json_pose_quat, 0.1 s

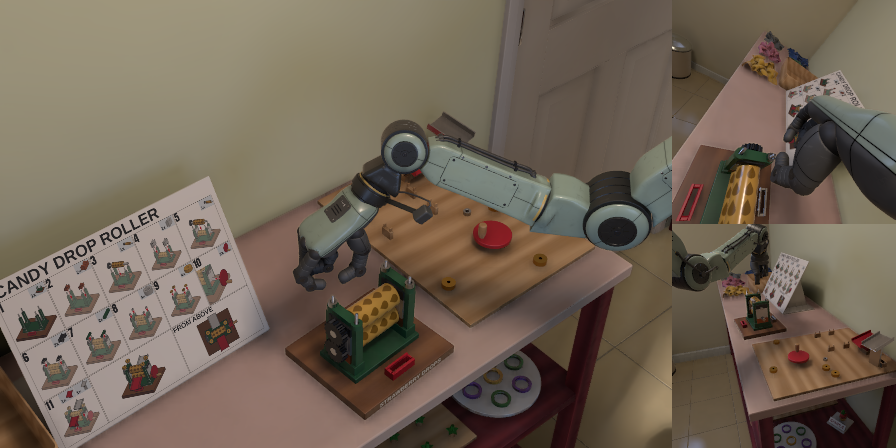R 609 441 191, 1 3 -100, 42 91 3, 10, tips 22 36 129, 23 77 131, 8 53 89, -13 48 80. Base. Camera -197 1321 1358, 51 -56 -66, -74 -67 0
{"arm": {"position": [0.609, 0.441, 0.191], "rotation": [0.002, 0.214, 0.977, 0.016], "gripper": 0.010, "thumb": [0.022, 0.036, 0.129], "index": [0.023, 0.077, 0.131], "middle": [0.008, 0.053, 0.089], "ring": [-0.013, 0.048, 0.080]}, "base": [0.000, 0.000, 0.000]}

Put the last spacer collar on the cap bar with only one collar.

{"arm": {"position": [0.609, 0.441, 0.211], "thumb": [0.022, 0.035, 0.129], "middle": [0.008, 0.053, 0.090], "ring": [-0.013, 0.048, 0.079]}}
